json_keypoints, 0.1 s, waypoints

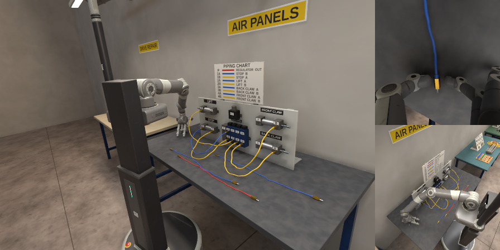R 677 278 8, 0 0 -100, -91 -42 0, 24, tips 0 -25 158, 30 122 159, 0 23 160, -30 125 157. Base. Camera -700 -995 701, 71 63 -31, 64 -77 -10
{"arm": {"points": [677.3, 278.2, 128.3, 697.2, 287.3, 8.2, 656.8, 268.7, 8.4], "thumb": [0.0, -24.8, 157.7], "index": [30.3, 122.3, 159.2], "middle": [0.0, 23.0, 160.1], "ring": [-30.3, 124.8, 156.8]}, "base": [0.0, 0.0, 0.000]}

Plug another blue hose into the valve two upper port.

{"arm": {"points": [676.9, 278.2, 128.3, 694.4, 286.2, 8.2, 658.7, 269.8, 8.3], "thumb": [0.0, -20.8, 157.7], "index": [30.3, 124.3, 157.2], "middle": [0.0, 19.0, 160.1]}}
